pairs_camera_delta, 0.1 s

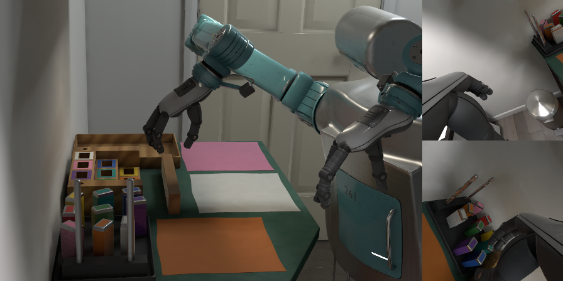R -73 7 1252, -12 86 49, -91 11 -41, 45, tips 16 19 124, 21 78 125, 4 80 125. L 216 76 957, -4 95 32, 88 -12 45, 96, tips 15 12 123, 21 -106 124, 4 -106 125. Base. Camera 1416, 4 -95 -32

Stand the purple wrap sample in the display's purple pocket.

R: position x=-26 y=+19 z=-4 rotation rx=+3.0 ry=+0.0 rz=+1.9 grip=-19 thumb thumb_x=+1 thumb_y=+17 thumb_z=-3 index index_x=+0 index_y=-13 index_z=-2 middle middle_x=+0 middle_y=-9 middle_z=-1 | L: position x=+0 y=+0 z=+0 | base forward=+0 left=+0 turn_left=+0.0
